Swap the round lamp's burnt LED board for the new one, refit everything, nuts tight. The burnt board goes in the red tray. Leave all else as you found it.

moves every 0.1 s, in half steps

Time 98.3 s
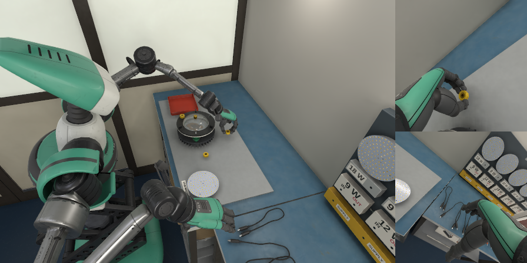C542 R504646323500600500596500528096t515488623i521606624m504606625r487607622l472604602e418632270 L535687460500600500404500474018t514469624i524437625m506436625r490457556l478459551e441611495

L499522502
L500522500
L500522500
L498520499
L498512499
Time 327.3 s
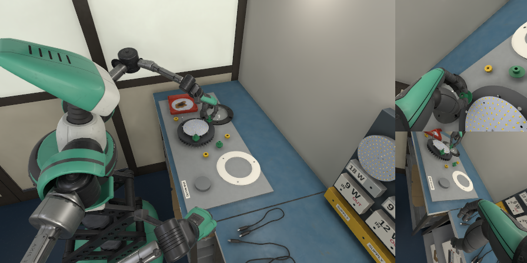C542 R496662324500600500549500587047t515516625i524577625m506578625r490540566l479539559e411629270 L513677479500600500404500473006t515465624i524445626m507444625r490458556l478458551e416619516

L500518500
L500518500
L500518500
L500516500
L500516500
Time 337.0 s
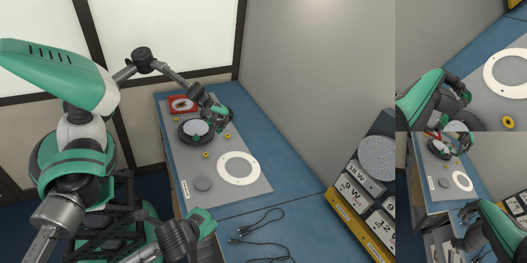C542 R497662324500600500549500587047t515516625i524577625m506578625r490540566l479539559e411629270 L521666446500600500403500474007t515466624i524445626m506443625r491460558l479460553e437612499

L430478552e437496556
L412494567t501490497i499505498r499499499l500499499e416510564
L404500574t501489497i499506498e402518565
L401504574t501488497i498506498m500506498r499499499e390524561
L399504573t501487496m500506497r500499499l500499499e382530551
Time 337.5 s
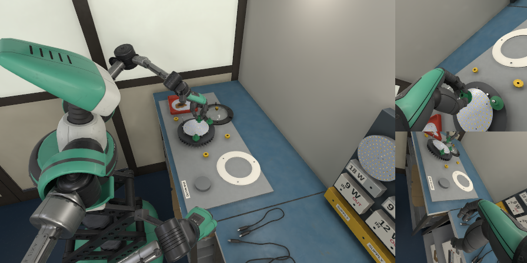C542 R496662324500600500549500587047t515516625i524577625m506578625r490540566l479539559e411629270 L497664464501600500403501474006t515465624i524445626m506443626r490458557l479459552e414615516

L399506573i498507497r500498499e376538541
L411506566
L430504552
L456504532
L483502513
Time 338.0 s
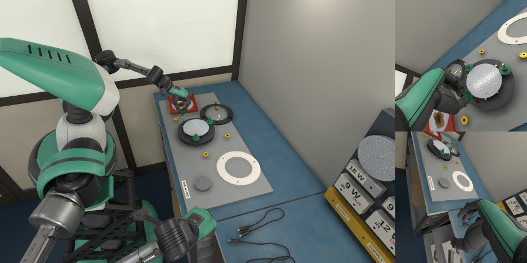C542 R496662324500600500549500587047t515516625i524577625m506578625r490540566l479539559e411629270 L479665478501600500403501474006t515465624i524445625m507443625r490457556l478458551e387624522

L498500503t501491498i499505499m499505499
L500500500499498502500
Lm500505498
hold
L500502500
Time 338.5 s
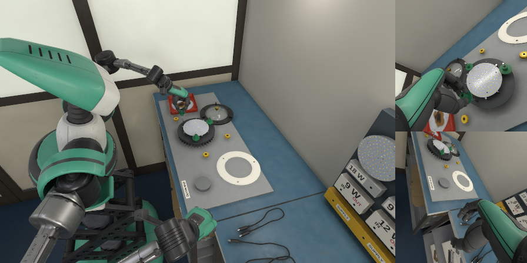C542 R496662324500600500549500587047t515516625i524577625m506578625r490540566l479539559e411629270 L479666478500600500404500474007t515466625i524445626m507443626r490457556l478458551e386625522

L501506503
L501510503
L500512500
L498512499
L500510500
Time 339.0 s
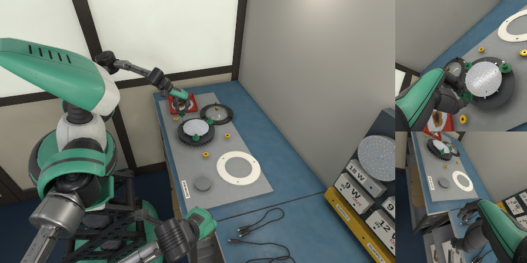C542 R496662324500600500549500587047t515516625i524577625m506578625r490540566l479539559e411629270 L479668478500600500404500474007t515466625i524445626m507443625r490457556l478458551e386625522

L500510500
L500512500t501489497i498505498
L497516501t501488496i498506498m499505498
L497518501t501486495i498507497m499506497
L500518500
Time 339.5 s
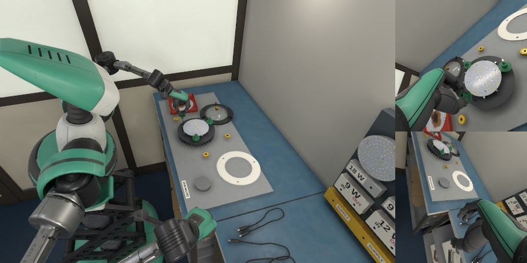C542 R496662324500600500549500587047t515516625i524577625m506578625r490540566l479539559e411628270 L479670478501600500404501473006t515465624i524445626m506444625r490457556l478458551e386626522

L500518500t501487496
L499520502m500506498
L497520501
L497520501
L497520501
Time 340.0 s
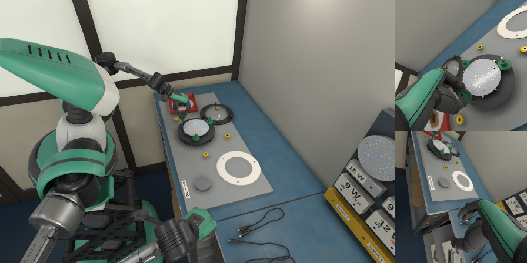C542 R496662324500600500549500587047t515516625i524577625m506578625r490540566l479539559e411629270 L479673478501600500404501474006t515465624i524445625m506444625r490457556l478458551e386627523

L500520500
L500520500
L497520501
L497520501
L498520499
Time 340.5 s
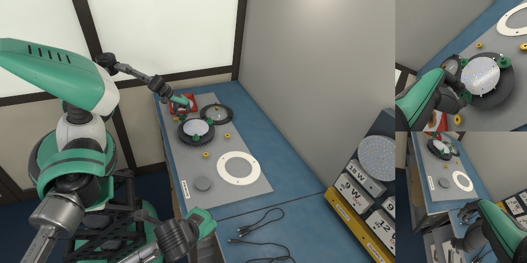C542 R496662324500600500549500587047t515516625i524577625m506578625r490540566l479539559e411629270 L479677478501600500404501473006t515465624i523445625m506444625r490457556l478458551e386627523

L500520500
L500520500
L498520499
L498520499
L498520499
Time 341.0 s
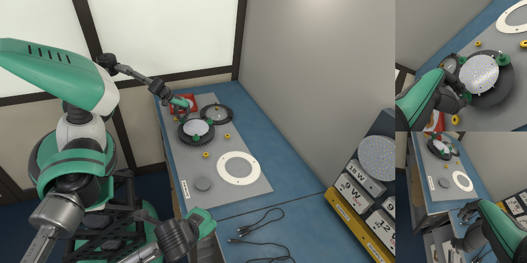C542 R496662324500600500549500587047t515516625i524577625m506578625r490540566l479539559e411629270 L479679478501600500404501473006t515465624i523445625m506444625r490457556l478458551e386628523

L500520500
L500520500
L498520499
L498520499
L500520500
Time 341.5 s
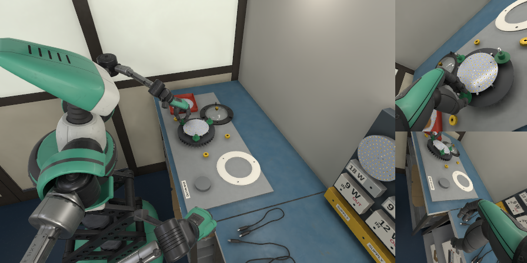C542 R496662324500600500549500587047t515516625i524577625m506578625r490540566l479539559e411629270 L479682478501600500404501473006t515465624i523445625m506444625r490457556l478458551e386629523

L497522501
L497524501
hold
L502502501
hold
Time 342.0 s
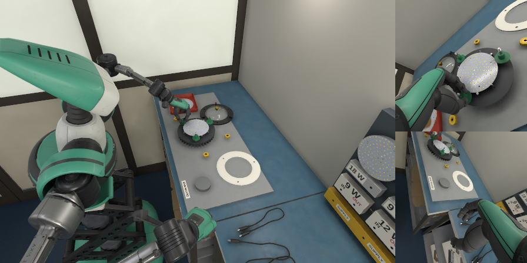C542 R496662324500600500549500587047t515516625i524577625m506578625r490540566l479539559e411629270 L479682478500600500404500473006t515466624i523445625m506444625r490457556l478458551e386629523

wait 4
L498504499t501493498i500503499m500503499
Lt500499500i500499500m500500501
Lt500501500m500499500
Lt500502500i499499500m500498500
Lt500502500i500498500
Lt500503500i500497500m500497500
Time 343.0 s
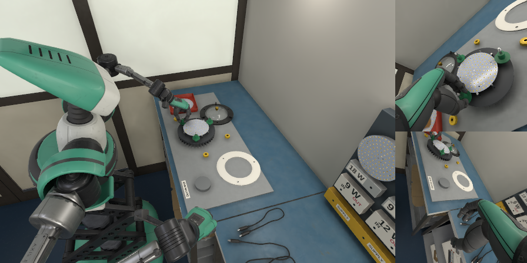C542 R496662324500600500549500587047t515516625i524577625m506578625r490540566l479539559e411629270 L479682478500600500404500473010t515468625i523444625m506442625r490457556l478458551e386629523

Lt500508500i500488500m500489500r500502504l500501503
Lt500509500i500483500m500484500r500501503
Lt500506500i500483500m501485500r500502507l501502506
Li500492500m501489500
Li500501500m501500500r500500504l500500503
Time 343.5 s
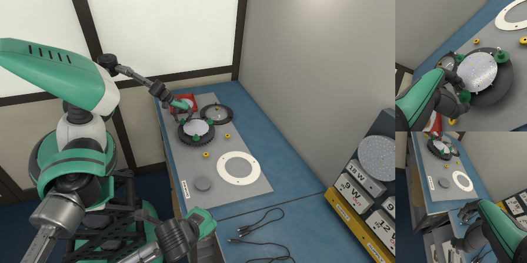C542 R496662324500600500549500587047t515516625i524577625m506578625r490540566l479539559e411629270 L479683478500600500404500473037t515477625i523425625m506425625r490459563l479461557e386629523

Li500504500m500504500r500500502l500500502
L500490500m500505500r500500502l500500502
L500476500
L500468500
L500466500r500501501
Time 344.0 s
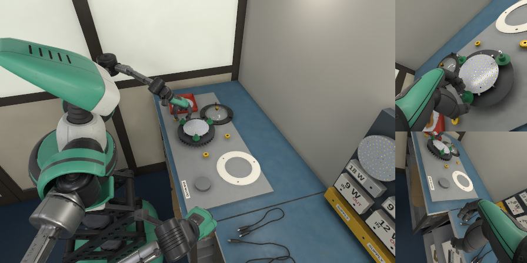C542 R496662324500600500549500587047t515516625i524577625m506578625r490540566l479539559e411629270 L479680478500600500404500473033t515477625i523429625m507429625r490459565l478460559e386628523

L500474500
L500486500
hold
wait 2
Lt500501500i500499501m500501500
Lt500508501i499490502m499508496
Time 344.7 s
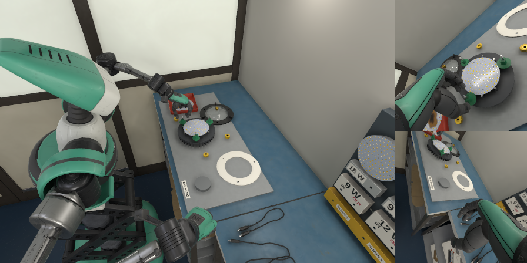C542 R496662324500600500549500587047t515516625i524577625m506578625r490540566l479539559e411629270 L479675478500600500404500473033t515477625i523429625m507429625r490460566l478460559e386627523

Lt500520502i496478502m498524477
Lt500529499i493471498m499524462
Lt501526497i495476496m499514462
hold
Li497495498m501501489
